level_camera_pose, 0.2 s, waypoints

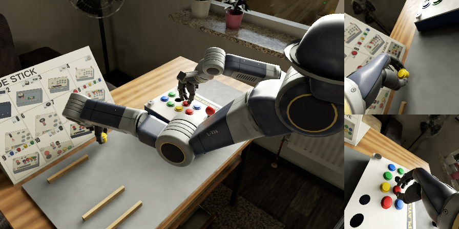R 67 629 891, 0 100 0, -51 0 86, 15, tips 15 32 124, 24 61 125, 7 61 125, -10 40 66, -21 39 59. L -228 672 721, 0 100 0, 3 0 -100, 23, tips 15 -29 124, 23 -67 125, 6 -66 125, -10 -40 59, -21 -40 53. Base. Camera 715, 1 62 78, 100 -2 0
R517657473500600500449500586015t500500500i500500500m500500500r500500500l500500500 L443668430500600500503500400023t500500500i500500500m500500500r500500500l500500500 B500500500

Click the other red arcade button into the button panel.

R517659472500600500449500586012t501500500i500499500m500499500r500500501l500499500 L443664430500600500503500400008t501491498i499505499m500504499r500499498l500499499
